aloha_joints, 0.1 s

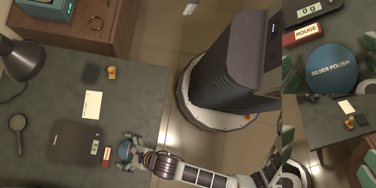R joints 42 41 -25 130 -99 84 10, 474 -61 1025, 26 69 -68, 85 -50 -19, 112. L joints -17 44 18 116 -134 61 3, 552 476 771, 68 -5 -73, -7 -100 0, 112. Torso joints 233. Camera 501 383 1725, 3 -16 -99, -98 -19 0
[-0.289, 0.775, 0.310, 2.033, -2.337, 1.068, 0.052, 1.00, 0.734, 0.719, -0.441, 2.263, -1.725, 1.472, 0.168, 1.00, 0.233]

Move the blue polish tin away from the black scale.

[-0.287, 0.773, 0.305, 2.029, -2.341, 1.063, 0.052, 1.00, 0.733, 0.719, -0.441, 2.263, -1.725, 1.472, 0.168, 1.00, 0.233]
